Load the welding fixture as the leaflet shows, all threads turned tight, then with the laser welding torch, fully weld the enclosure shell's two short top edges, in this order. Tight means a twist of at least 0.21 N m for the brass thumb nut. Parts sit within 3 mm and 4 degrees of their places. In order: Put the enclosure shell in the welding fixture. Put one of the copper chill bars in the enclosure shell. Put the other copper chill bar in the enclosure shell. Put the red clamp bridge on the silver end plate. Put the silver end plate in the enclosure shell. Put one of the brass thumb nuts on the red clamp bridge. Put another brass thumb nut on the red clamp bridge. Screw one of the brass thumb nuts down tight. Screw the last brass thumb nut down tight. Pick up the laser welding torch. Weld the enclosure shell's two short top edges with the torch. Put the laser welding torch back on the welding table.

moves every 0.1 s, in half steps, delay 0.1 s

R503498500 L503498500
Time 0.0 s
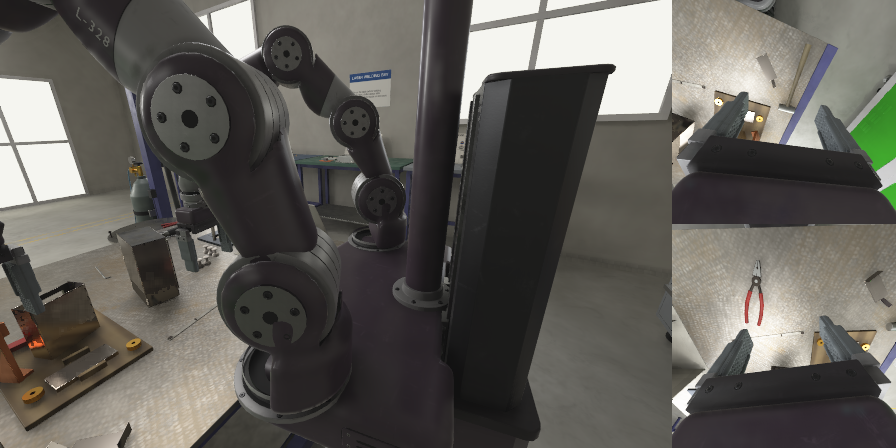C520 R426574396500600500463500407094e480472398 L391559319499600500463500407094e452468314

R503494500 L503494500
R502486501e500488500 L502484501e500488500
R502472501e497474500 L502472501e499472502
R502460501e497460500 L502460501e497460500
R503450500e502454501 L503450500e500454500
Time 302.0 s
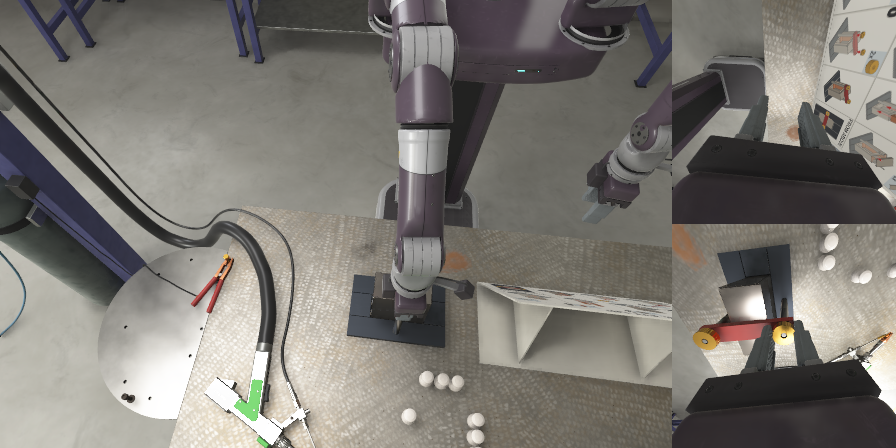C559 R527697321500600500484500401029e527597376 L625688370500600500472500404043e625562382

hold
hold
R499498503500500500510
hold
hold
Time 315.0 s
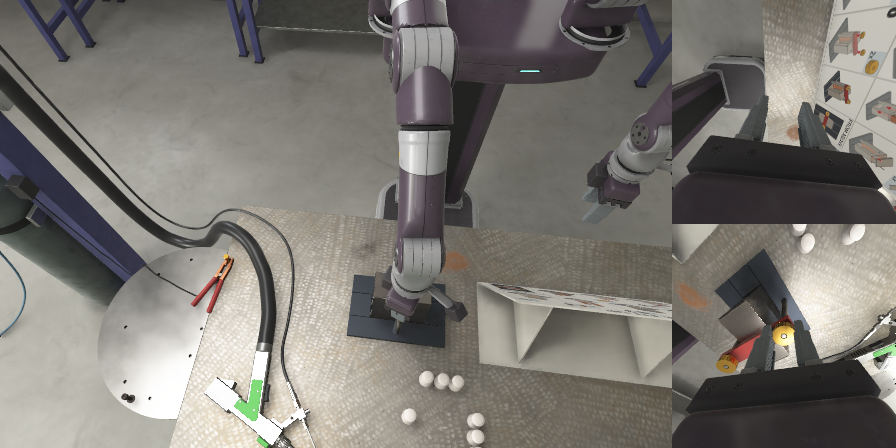C559 R527698321500600500442501418029e527597376 L626688370500600500472500404043e625562382

R497498504500550500500
R497498504500542500500
R497498504500536500500
R497498504501530502500
R497498504501524502500
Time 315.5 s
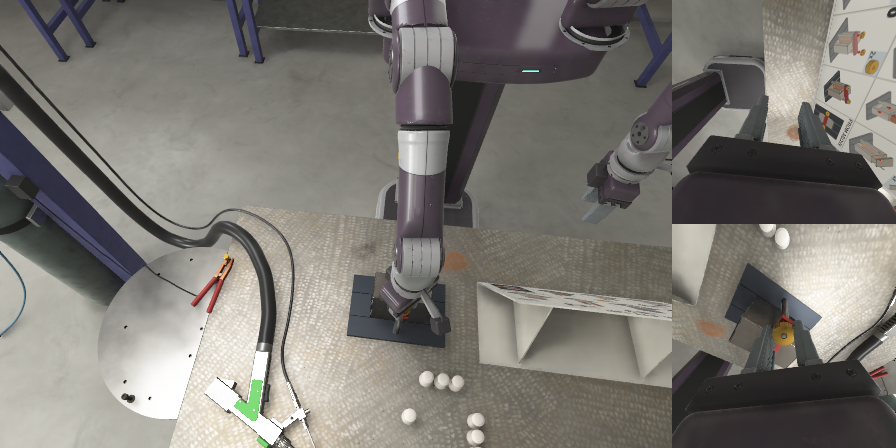C559 R527698321500600500418501443029e527597376 L625688370500600500472500404043e625562382

hold
R499498503
hold
hold
R499498503498508501500
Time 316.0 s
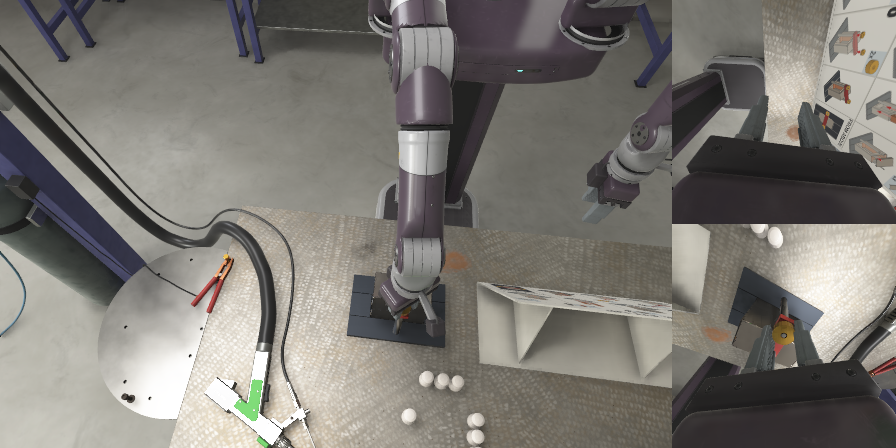C559 R527698321500600501415500448029e527597376 L625688370500600500472500404043e625562382

R499498503498514501500
R499498503500516500500
R499498503500516500500
hold
R500498500500504500500
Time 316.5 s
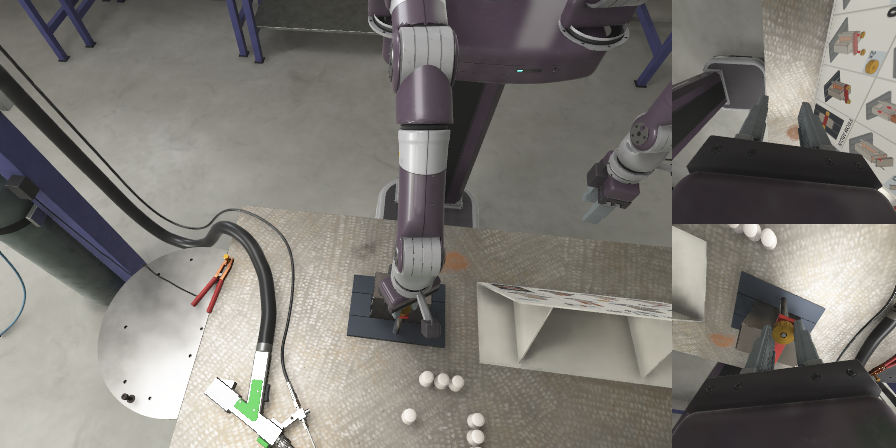C559 R527698321500600500409500458029e527597376 L625688370500600500472500404043e625562382

hold
hold
R500498500499508498500
R500498500499514498500
R498498501498516501500
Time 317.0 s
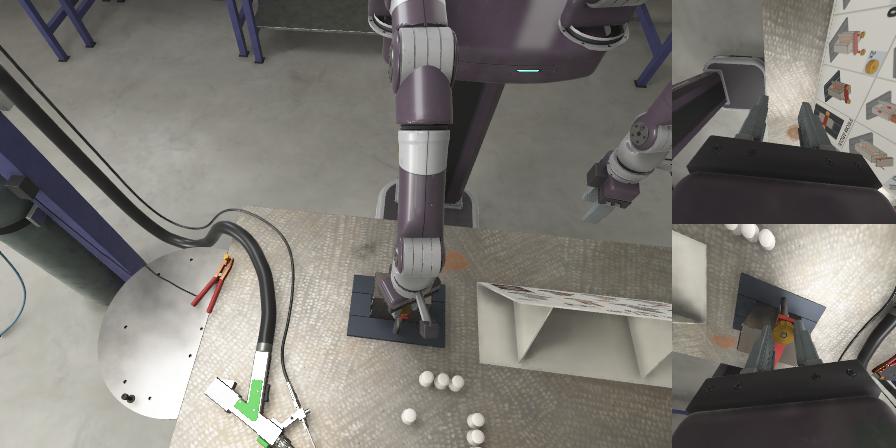C559 R527698321500600501408500461029e527597376 L625688370500600500472500404043e625562382

R499498503498516501500
hold
R499498503500506500500
hold
hold
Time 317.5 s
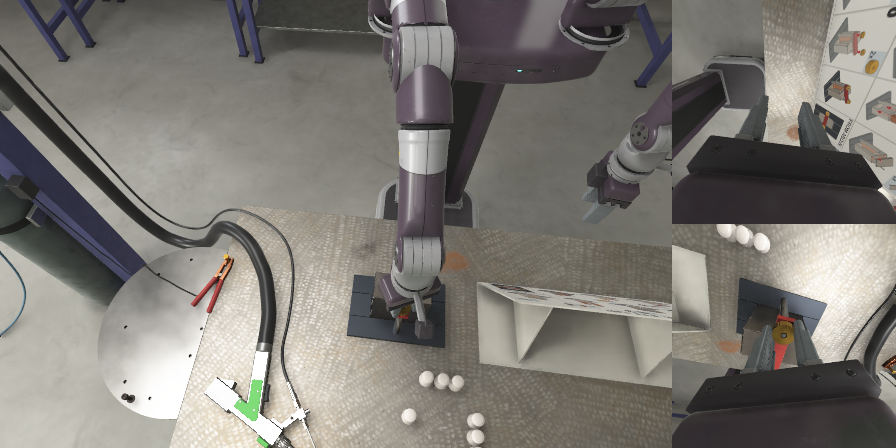C559 R527698321500600500405500469029e527597376 L625688370500600500472500404043e625562382

R499498503500502500514 L489494501500496500503
R499496503 L476486501499488503500
R499490503 L455476500499478503500
R497480504500500500513 L438466497498468505500
R489470510500496500500 L420458495498460505500
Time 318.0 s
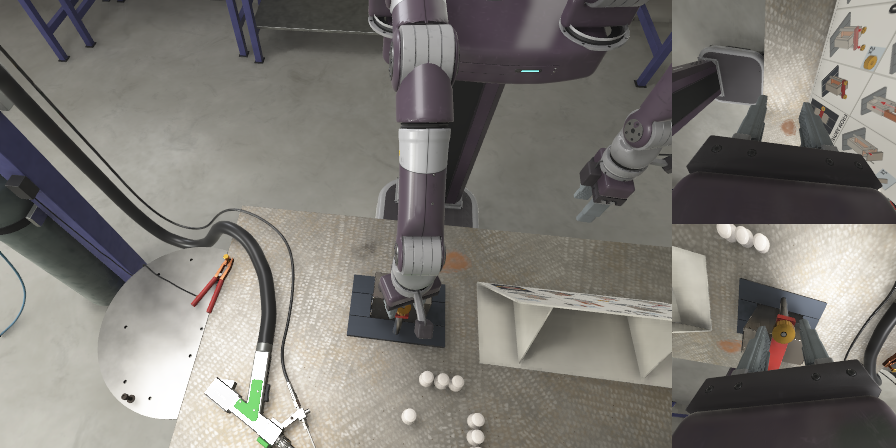C559 R527696321500600500405500469056e527595376 L617684369498600499487499401046e619558385

R478464519501492502500 L405450493497452508500
R458464532501486502500 L399446494497450508500
R440470545502478504500 L399446494497448508500
R423480557502472504500 L399448494498448510500
R414486564503468505500 L400448491498450510500
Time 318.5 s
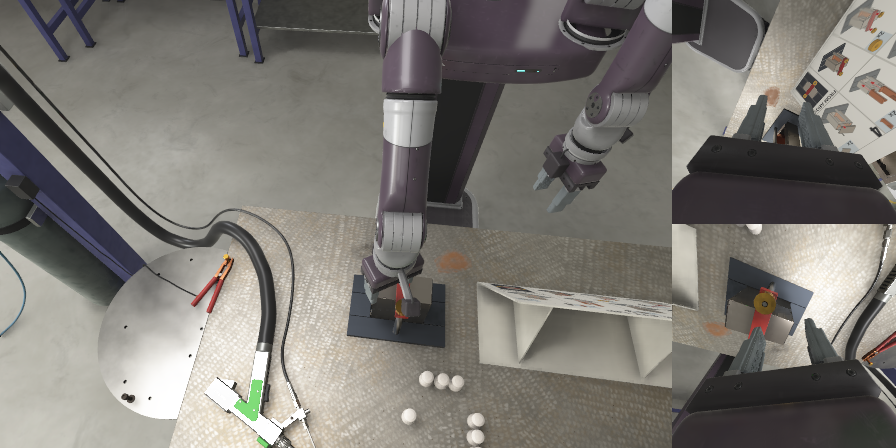C559 R517689328498600500410498457056e523585379 L595673368494600495526497404046e607550391

R408490567504466505500 L399446489498450510500
R406490568505466506500 L400446491498450510500
R406490568504466507500 L402444490496452511500
R408490567504466507500 L403442492495456512500
R409490569504466507500 L404438491487470515500
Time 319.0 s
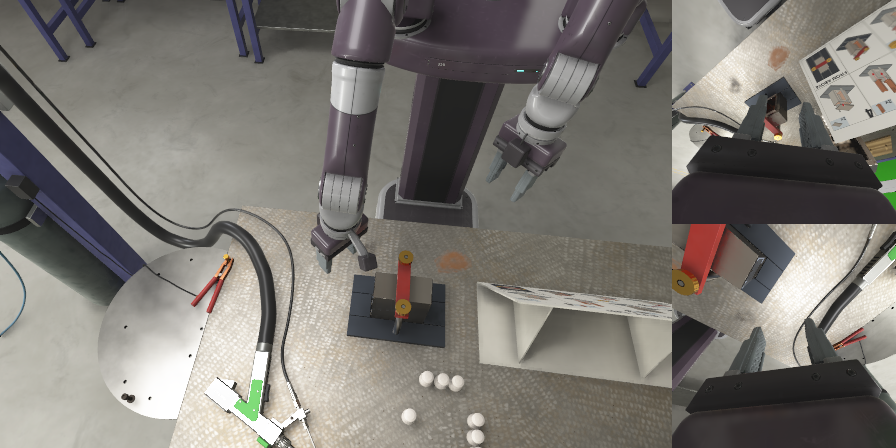C559 R493687345493600501426496432056e510576386 L569659365489599489565498424046e596542399

R409490569504468507500 L406434490481488520500
R410490566503468505500 L409426487473506527500
R410490566503466505500 L412420488466518530500
R410490566504466507500 L412420488463524529500
R410490566504466507500 L406422490463528529500
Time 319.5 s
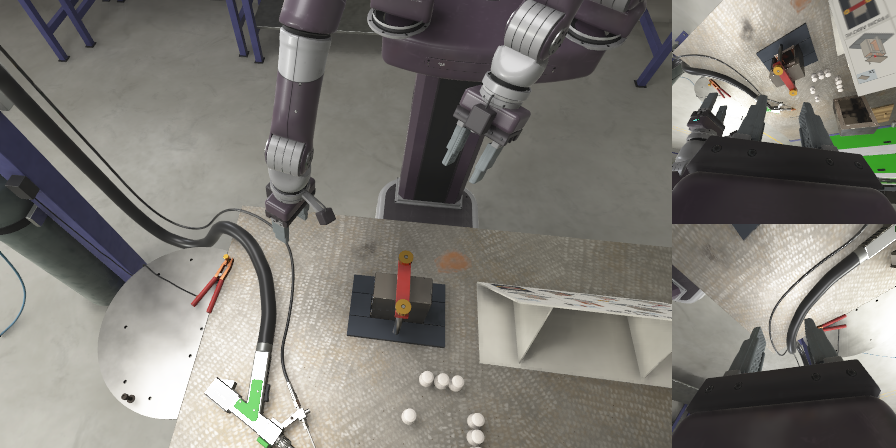C559 R466684364488599500453494412056e494569397 L543639362467588466565495424046e595535413

R410490566504466507500 L401428493466530526500
R407490565504466507500 L396436493467530523500
R407488565504466507500 L393444494470528521500
R408490567504468507500 L391450495474528519500
R410490566504468507500 L392458497477530516500
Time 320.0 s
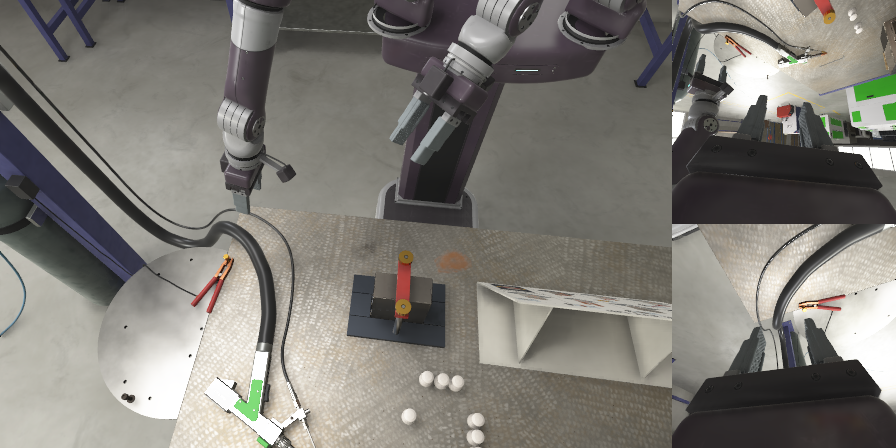C559 R443682380483599498481494402056e480568408 L516624360442569457546484413046e590536415

R409490564504466507500 L394466496480530514500
R407488565504466507500 L403476496487526511500
R407490565501466506500 L419484497492522506500
R407490565501466506500 L442490499495516504500
R408488567504468507500 L466492499497512504500
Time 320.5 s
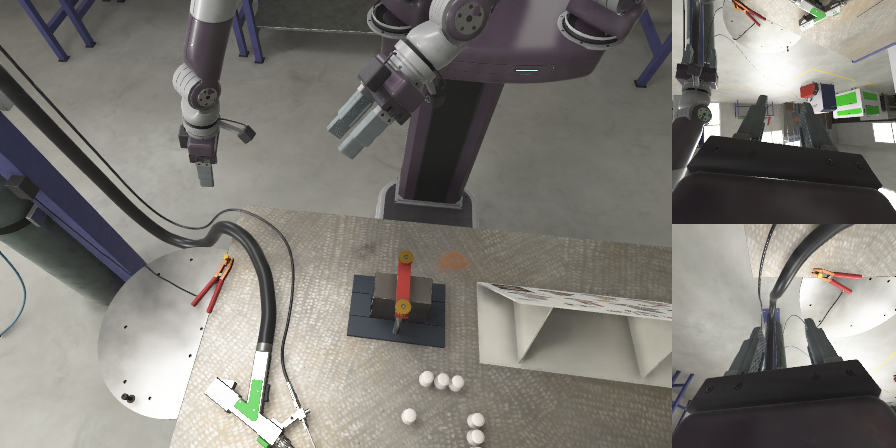C559 R418680397480598493512496401056e468569421 L493619359429561464529478407046e581542411

R411488568504468507500 L487494500
R414488564504468507500
R420490559501470506500
R432492551501474506500
R451494537503482505500
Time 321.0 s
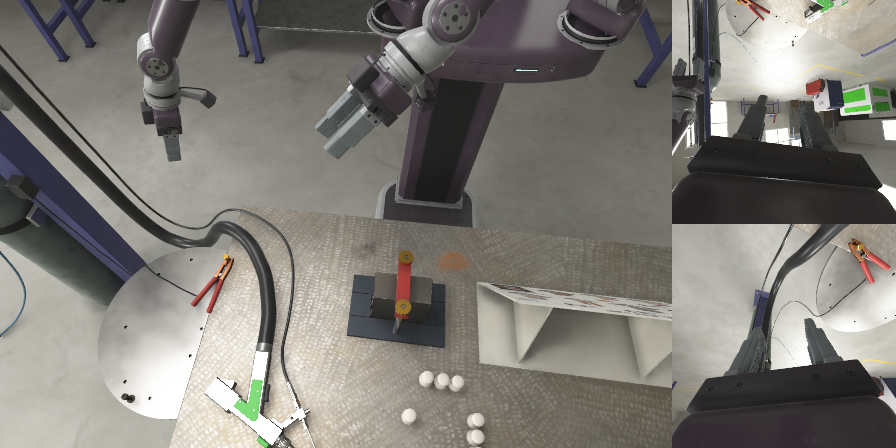C559 R397678412478597489538499408056e459575433 L491618359428560466526478406046e580542410

R470494521502490504500
R489496510
hold
hold
R501496502
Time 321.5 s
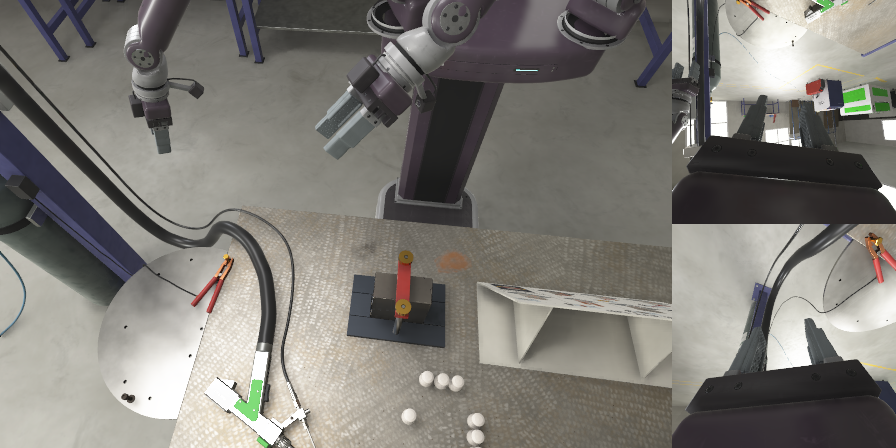C559 R393678415477597489543500409056e457577435 L491619359427560466526478406046e580542410

hold
hold
R504496500
L505498502
hold
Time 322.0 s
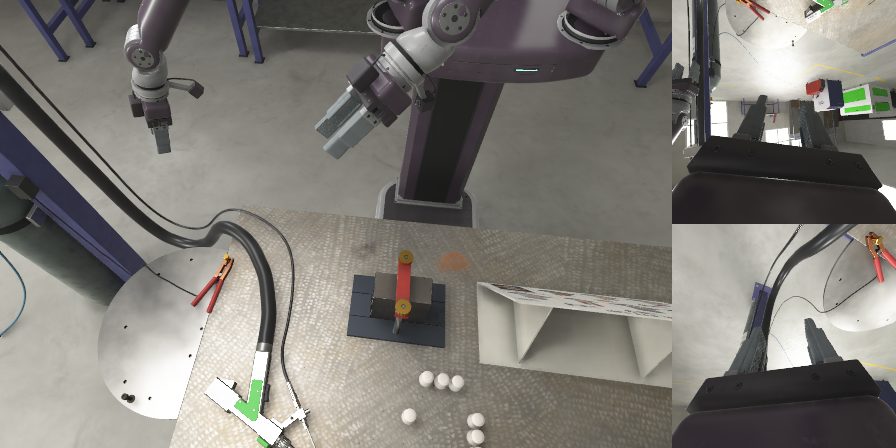C559 R393678415477597489542500409056e458576435 L491619359427560466526478406046e580542410

hold
hold
R503498501
B499498505
B496494513
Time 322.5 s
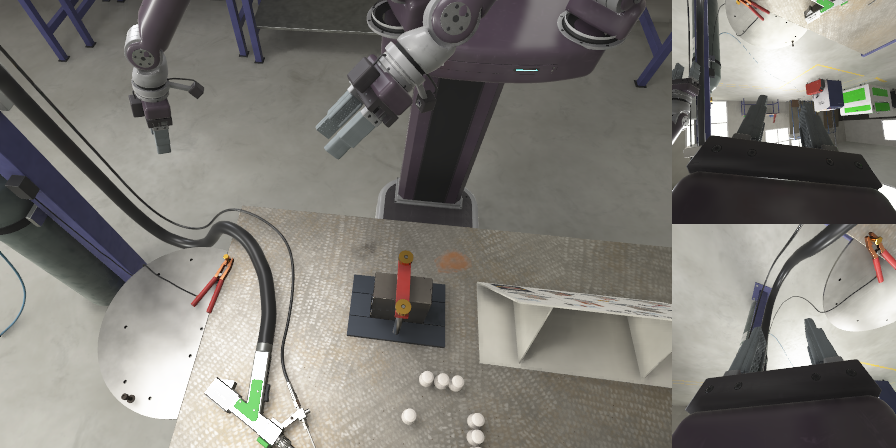C559 R393678414477597489543500410056e457576434 L492619359428560465526478406046e580542410

B493490523
B490485533
B487481542
B485477551
B483474558
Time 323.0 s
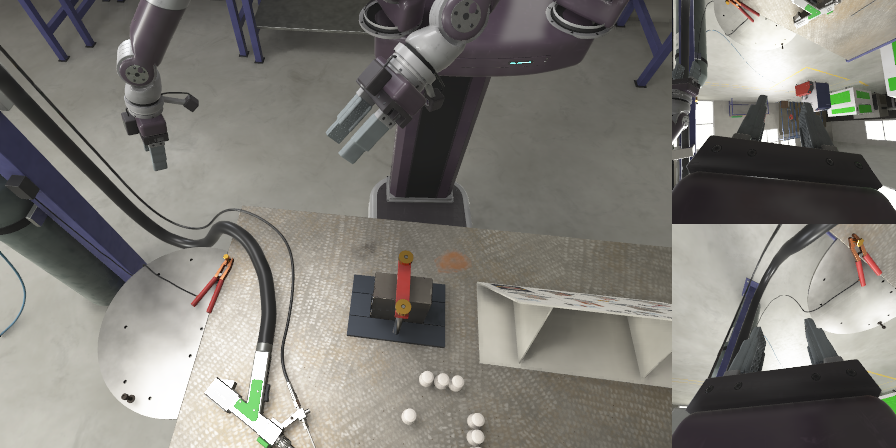C559 R393678397478597486554500416056e454577426 L498618355433560457538478410046e579542418

B481470565
B479467572
B478465577
B477464580
B477462583
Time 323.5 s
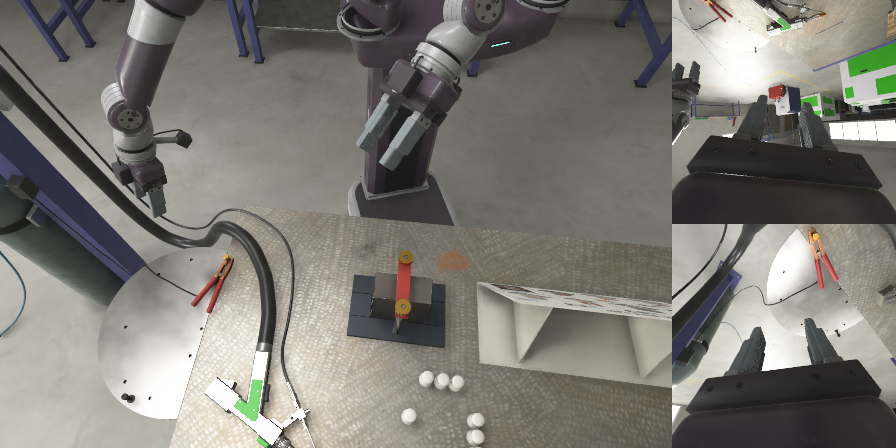C559 R400678364483597481574500433056e452577407 L512619350446560441560478423046e574542431

B477461585
B476461585
B476461585
B477462583
B478464579
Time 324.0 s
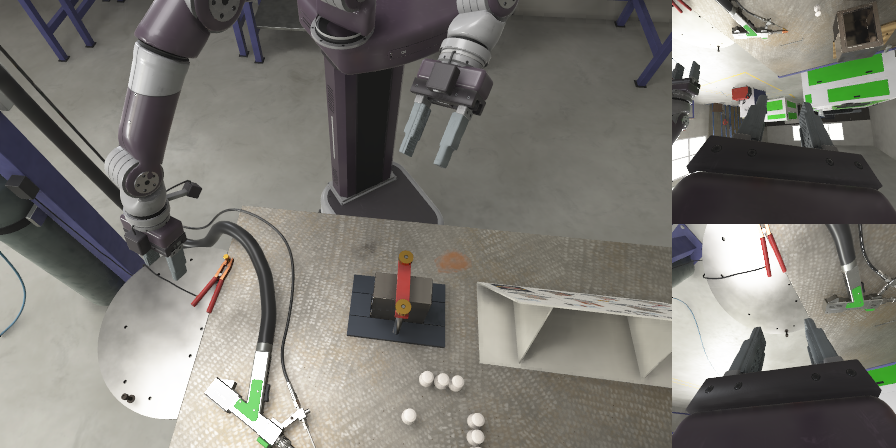C559 R418678328489597477591500458056e455577385 L529618349467560427580478445046e564542445

B479466575
B480468570
B482471563
B484475556
B486479548
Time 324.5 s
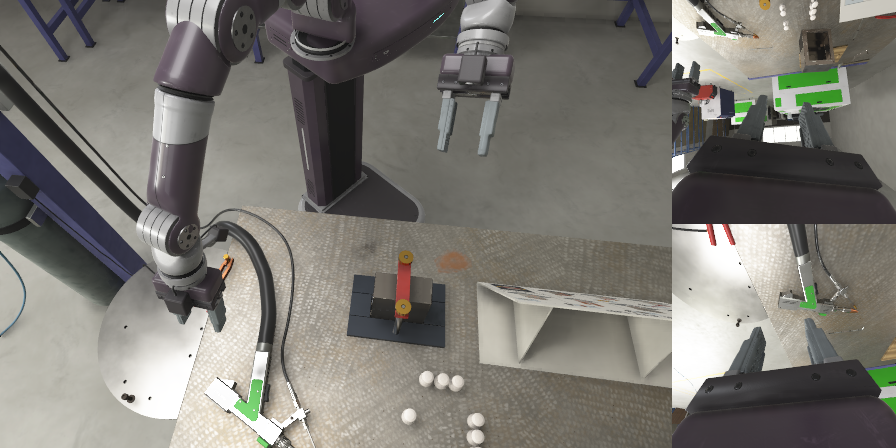C559 R440678305495597475598500481056e462576369 L542618352485560421591478466046e553542454

B488483539
B491487530
B494491520
B497495510
hold
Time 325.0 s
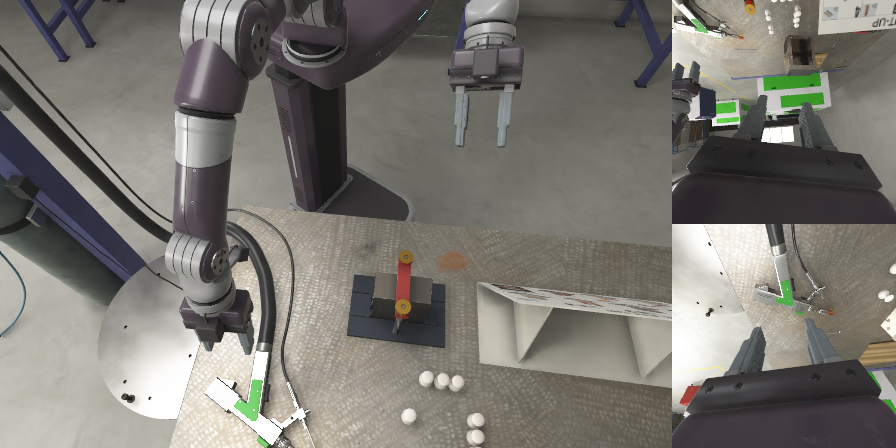C559 R450678297498597474600500491056e465576364 L548618354493560420594478475046e549542456

hold
hold
hold
hold
R499500503 L499500503
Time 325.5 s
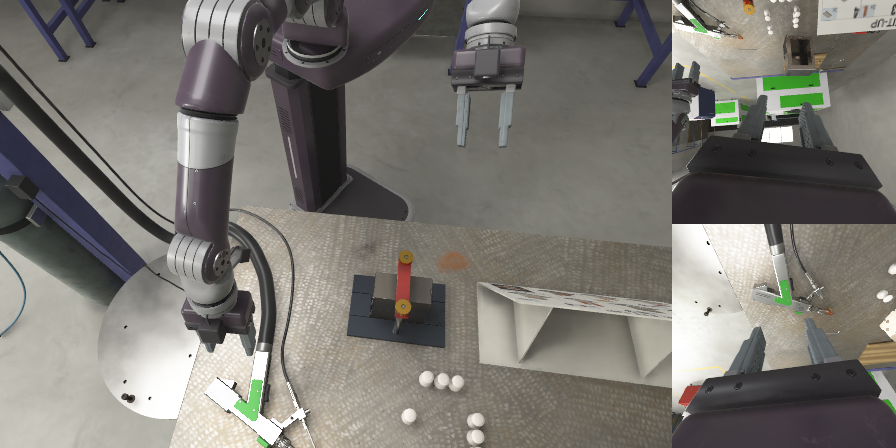C559 R450678297498597474600500491056e465576363 L548619354493560420594478475046e548542456

R499506503e499512498 L500508504e499510498
R501518502e499524498 L500520504e499524498
R502532504e500538500 L500534504e499538498
R500544504e499548498 L499544503e498546496
R499554503e498556496 L499554503e499552494
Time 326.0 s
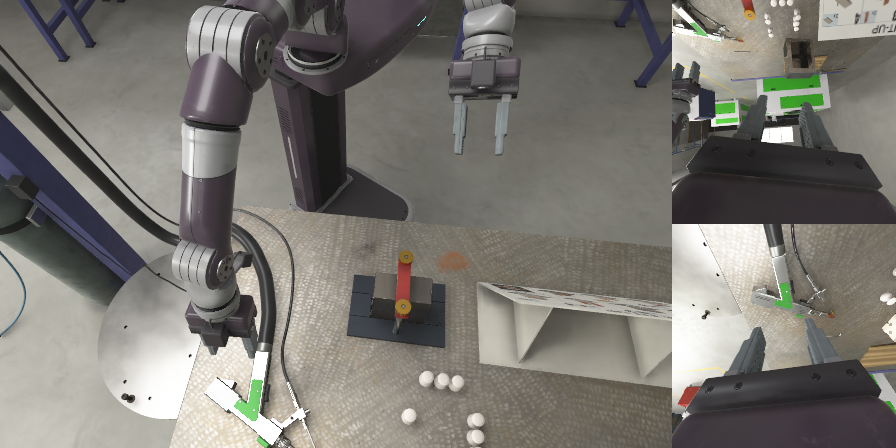C559 R450684297498597475600500491056e466581363 L548624354493560420594478475046e548546456

R499552503e498556496 L499552503e499552494
R499546503e499550498 L500546504e499548498
R499538503e500546500 L500540504e500546500
R500542504e500550500 L500544504e499548498
R500544504e499552498 L500546504e498548496
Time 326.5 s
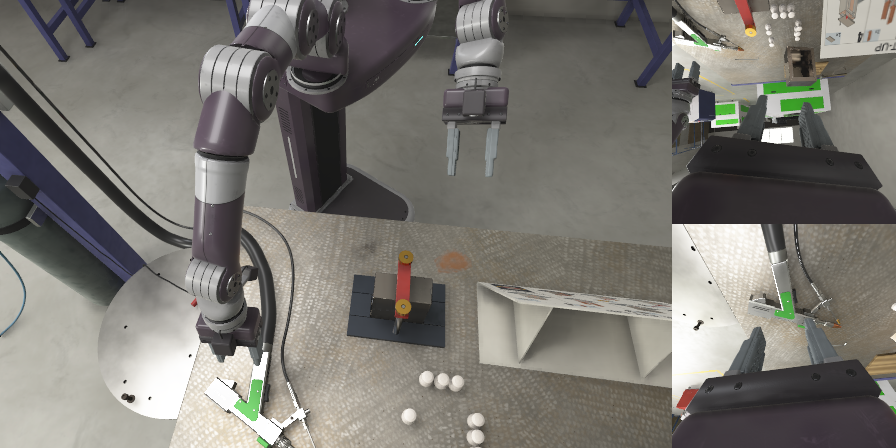C559 R450698297498597475600500491056e465596363 L548638354493560420594478475046e548561456

R501542502e499548498 L499544503e499546498
R500540500e499546498 L499540503e499544498
R501540502e499546498 L499540503e499544498
R499538503e499546498 L500540504e499544498
R499536503e500544500 L500538504e498544501
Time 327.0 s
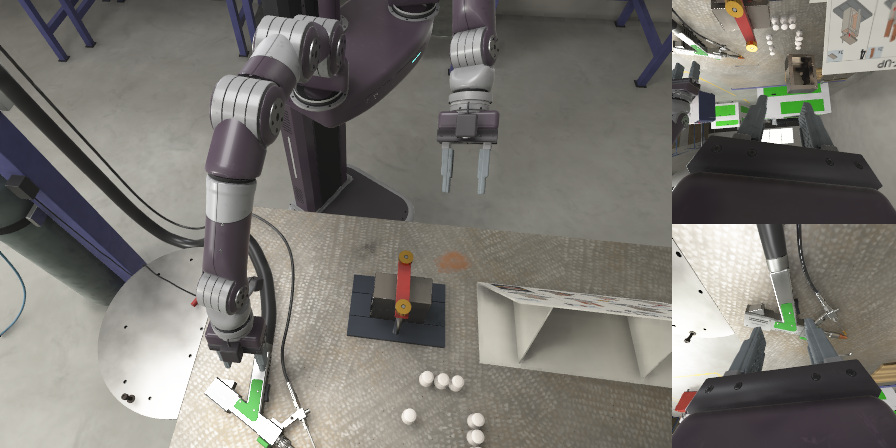C559 R450708297498597474600500491056e465605363 L548649354493560420594478475046e548571456

R499526503e499538503 L500528504e498540505
R499514503 L499514503
hold
hold
hold
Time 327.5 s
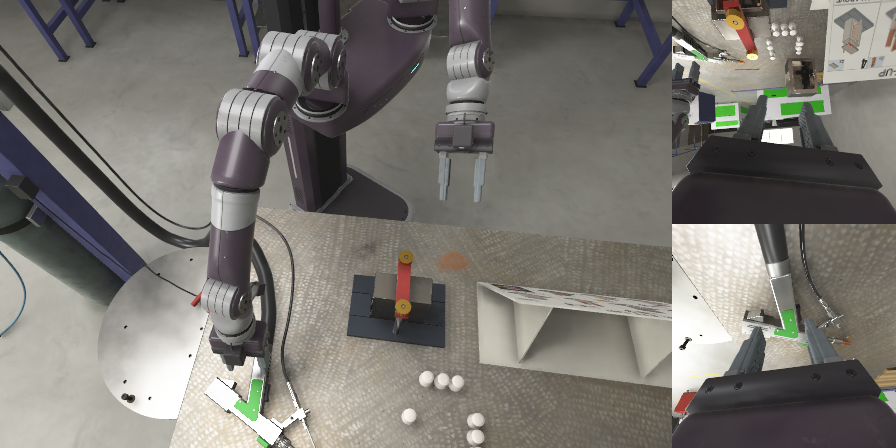C559 R450713297498597474600500491056e465612363 L548654354493560420594478475046e548578456

R501498502
hold
R501502502
R502508499
R505520493500498500500
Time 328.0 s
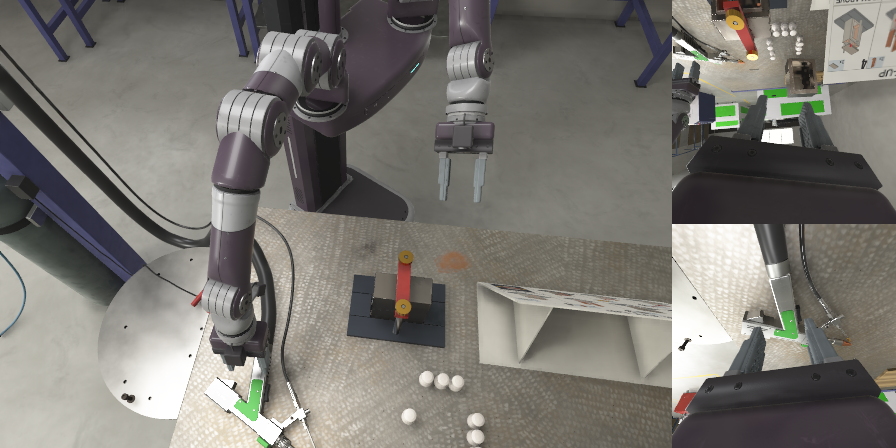C559 R450714297498597475600500491056e465613363 L548654354493560420594478475046e548578456

R506534486
R507546483500498500500
R507550483
R505548487498498501500
R501544488
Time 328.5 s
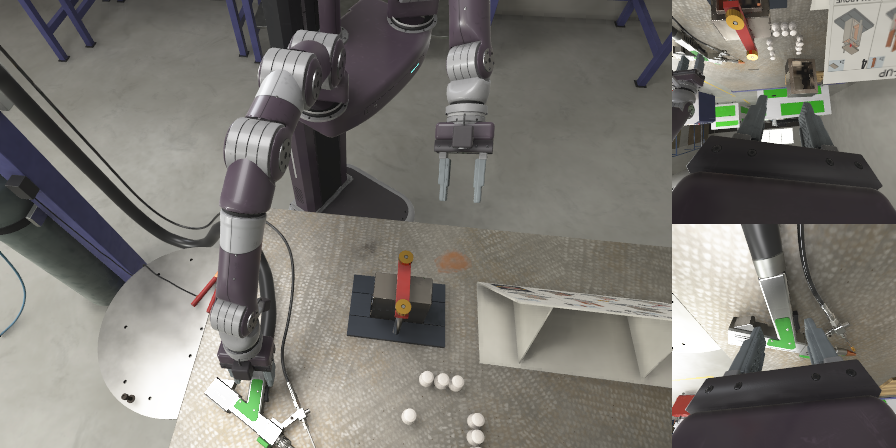C559 R452726292498597475600500492056e466625359 L548654354493560420594478475046e548578456

R500538491
R499534494
R499526494
R498518496
R500510500
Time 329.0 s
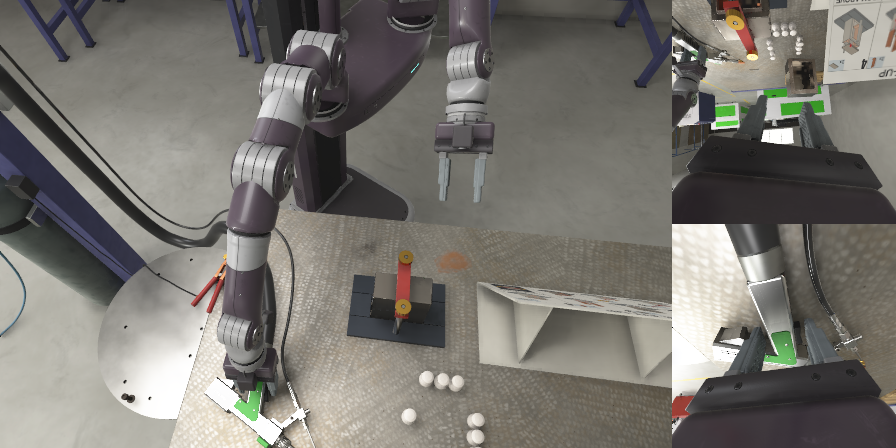C559 R452734290498597475600500493056e466634358 L548654354493560420594478475046e548578456

hold
hold
hold
R499496503500500500460
R499496503500500500460
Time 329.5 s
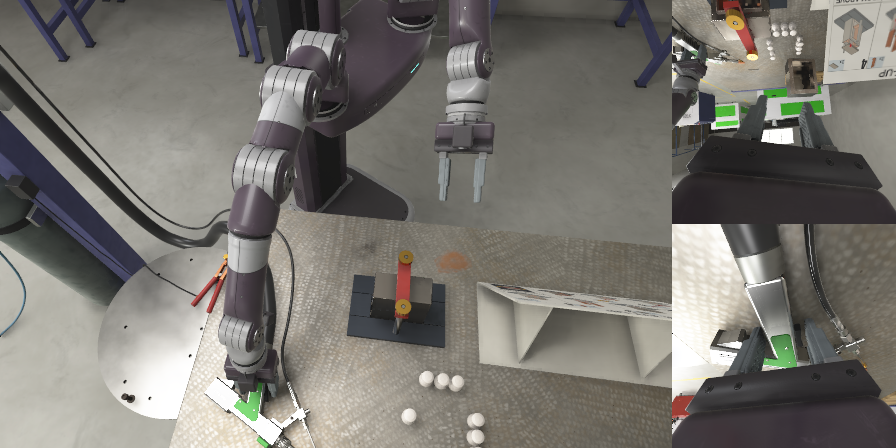C559 R452735290498597474600500493048e466635357 L548654354493560420594478475046e548578456

R501498502500500500460
R501498502500500500490
R501498502500500500490
R501498502500500500490
hold
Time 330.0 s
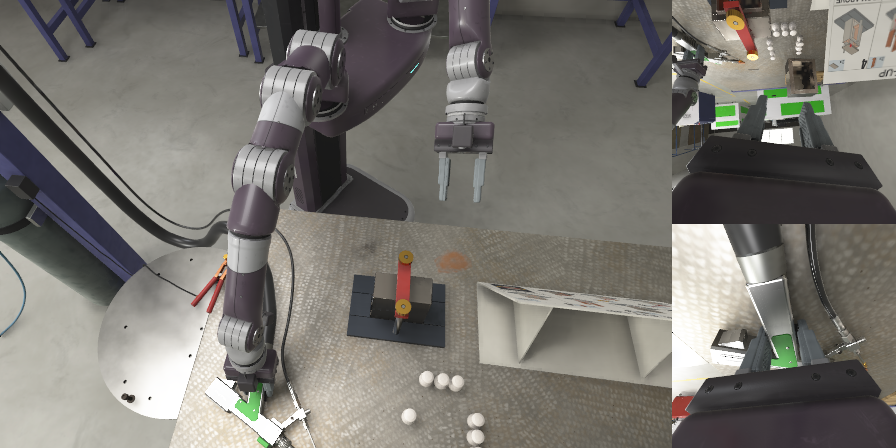C559 R452735290498597475600500493038e466635357 L548654354493560420594478475046e548578456

hold
hold
hold
R501488502496500502500
R504474503491498504500
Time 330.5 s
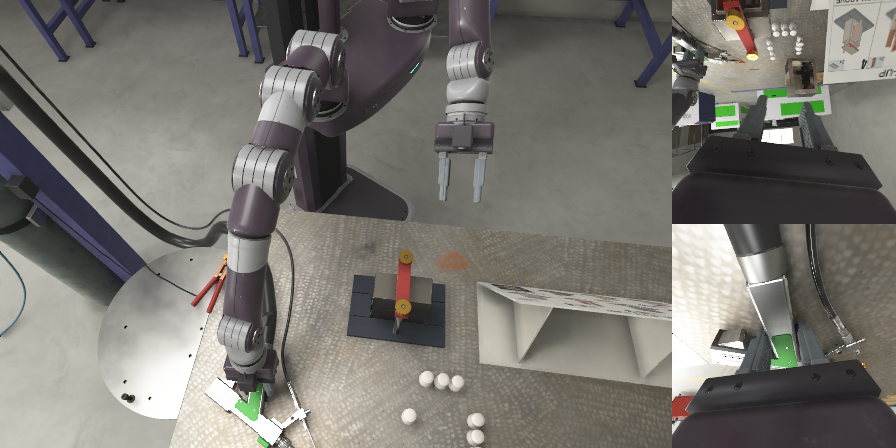C559 R452735290498597474600500493038e466635357 L548654354493560420594478475046e548578456

R508450503484496508500
R514430506478492511500
R520414510473488513500
R525414510471484514500
R524424508473484513500e519444535
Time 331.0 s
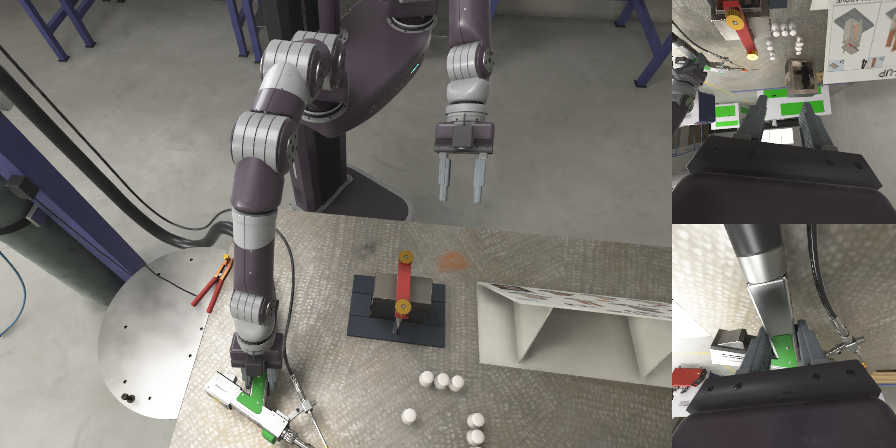C559 R456720291492589455600509501038e470616362 L548654354493560420594478475046e548578456

R520438510478484513500e522480554 Le499504498
R520442510478482515500e524506577 Le499502498
R523438511475480517500e528520593 Le498498496
R528436515473478518500e528530598 Le500498496
R529436515474478519500e525530592
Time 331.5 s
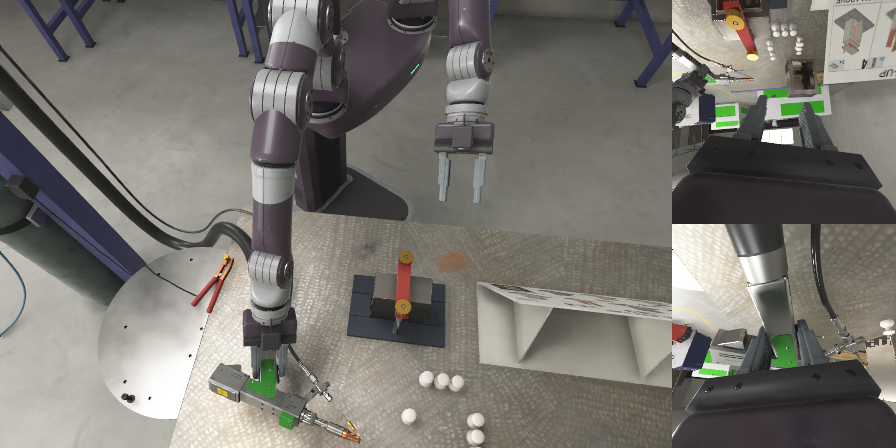C559 R462706294490576436596525514038e477616383 L548654354493560420594478475046e548578456

R527438514475478521500
R528440511475478521500e514484542
R529438510475478521500e511466523
R532440511475478521500e510462515
R530440512476480523500e508462512 Le500500496
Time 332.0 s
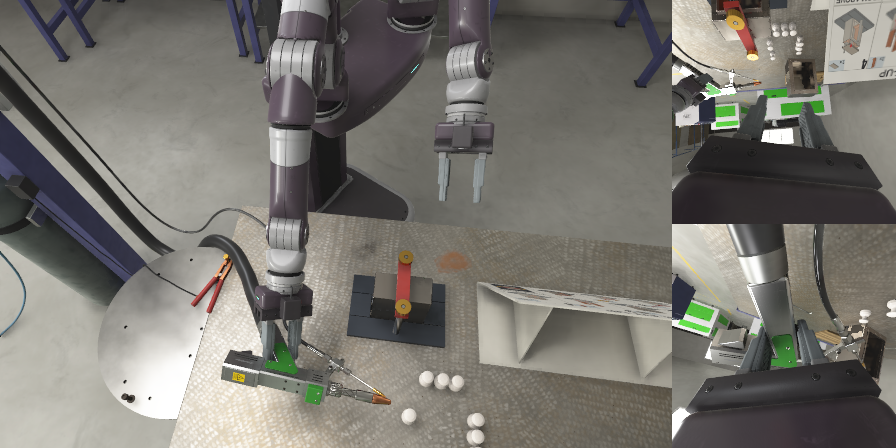C559 R470692297491559419585547525038e481611396 L548654354493560420594478475046e548577456

R530440512477480525500e509464509
R530440512477480527500e508466507 Le499502498
R533438513477478527500e507466505 Le499504498
R534440515477478527500e509468505
R537438516478480528500e508468503 Le499502498
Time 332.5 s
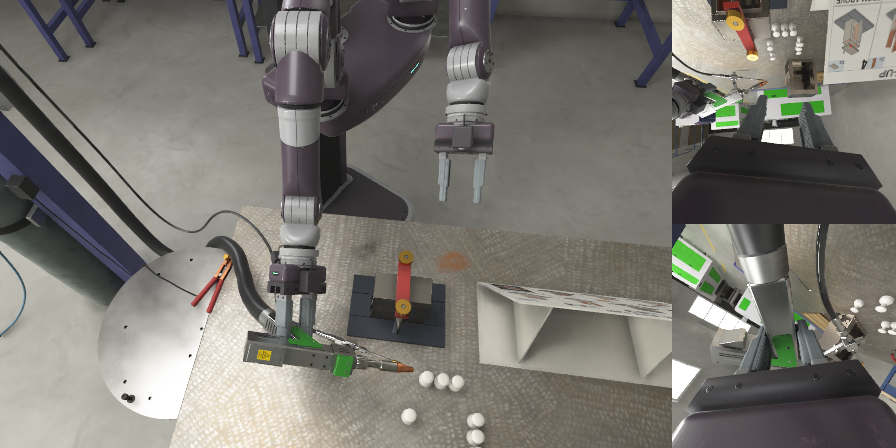C559 R477681301495543410569567528038e483604398 L548654354493560420594478475046e548578456

R539440516479480530500e510468502
R542438517479480530500e510468502 Le499502498
R543436519481478529500e508464503 Le499504498
R546436522484478530500e511462508
R552434524483480533500e513462509 Le499502498
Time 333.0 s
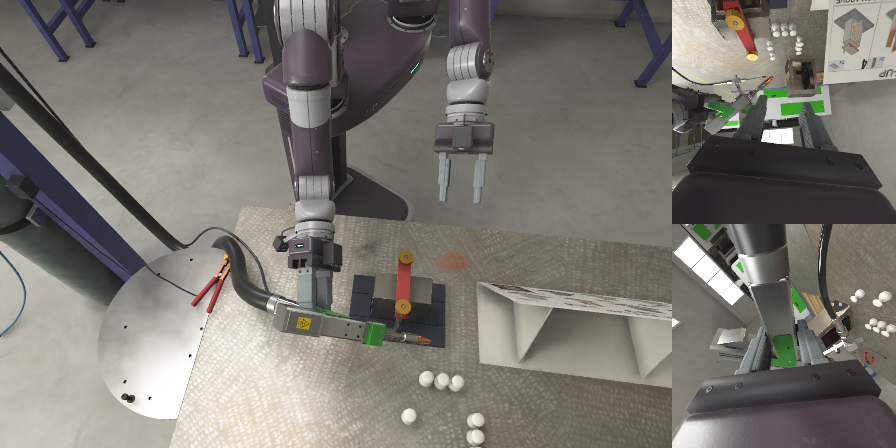C559 R488666307503527404541587526038e486593401 L548654354493560420594478475046e548578456

R555432526483480533500e514460511 Le499504498
R560434531484478532500e514460515 L501500502
R562434532484478532500e514458515 L500500500e500502496
R565436533484478535500e515460513 L499504494e501512493
R568444534485478534500e515464513 L498510487e500520487
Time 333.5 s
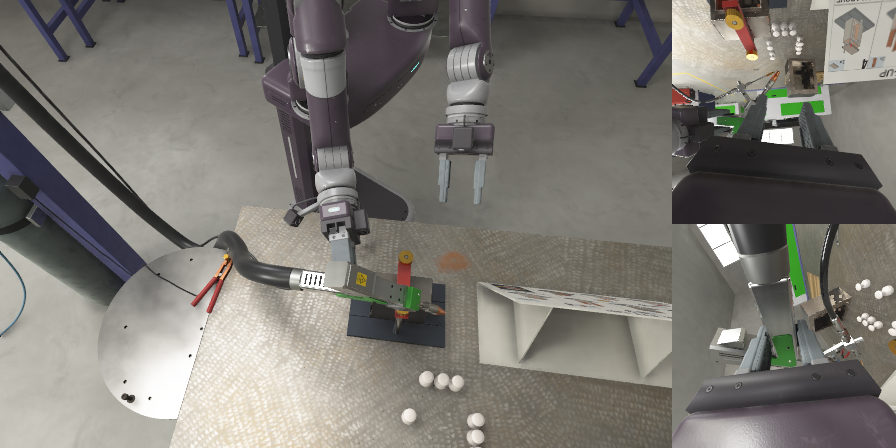C559 R503653316512518402511597520038e490582406 L548655353493560420594478475046e548579455

R570448535485478534500e518466514 L498512479e498522479
R572456538486478536500e520470508 L498516472e500524473
R570470539488480535500 L497518470e499526470
R567480536488482530500 L498516474
R555484531490484525500 L500510482
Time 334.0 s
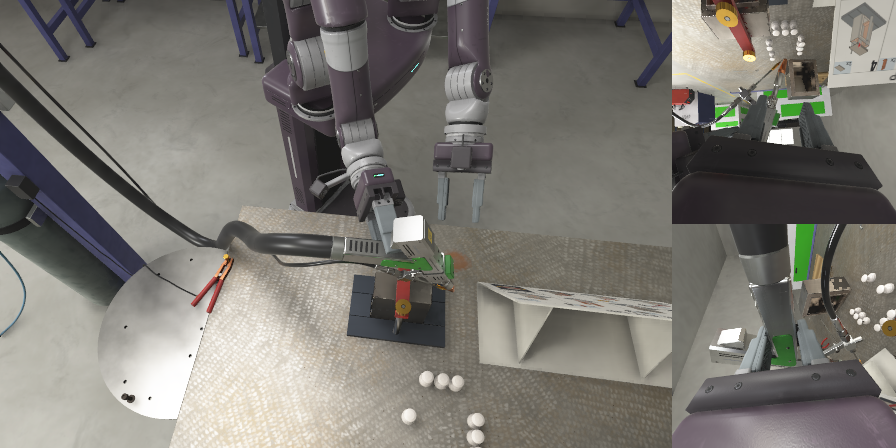C559 R521645325523515404481598510038e495575410 L547660345493560420594478475046e548585449

R538488524493488517500 L500506491
R522488514496494511500 L498500496
R511490508496496506500
Re511492477
Re509492478 Le499504498
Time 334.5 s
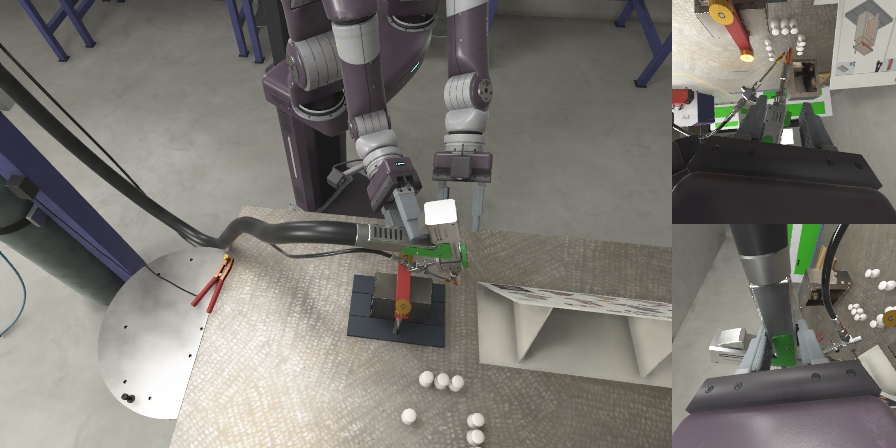C559 R526645328527514405474596507038e497575412 L547661343493560420594478475046e548586447

hold
hold
hold
hold
L500498504
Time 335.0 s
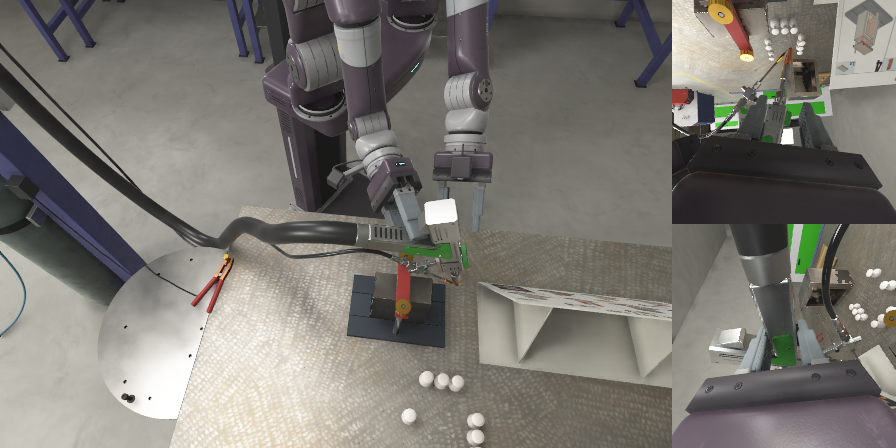C559 R526645328527514405474596507038e498574409 L547661343493560420594478475046e548587447

hold
L501498506
hold
hold
hold
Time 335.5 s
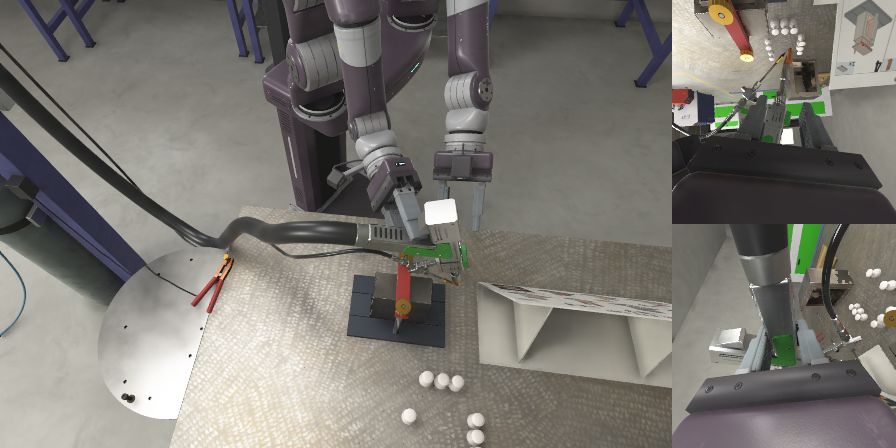C559 R526645328527514405474596507038e498574409 L547661344493560420594478475046e548586448

hold
B501504492
B503510477
B506518461
B508524447
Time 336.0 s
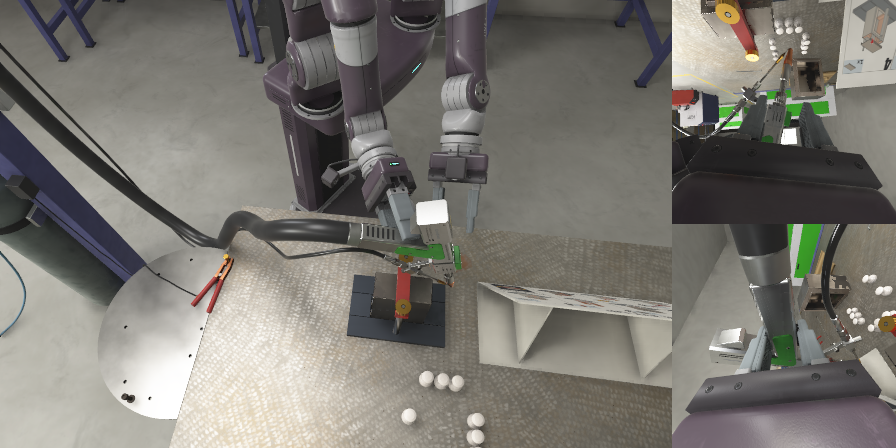C559 R520645329521514403474596508038e497574412 L542661343488560421593478469046e550586447

B510529436
R502494504 B512532429
R499494503498498505500 B512533427
R501494502 B511531429
B510528436
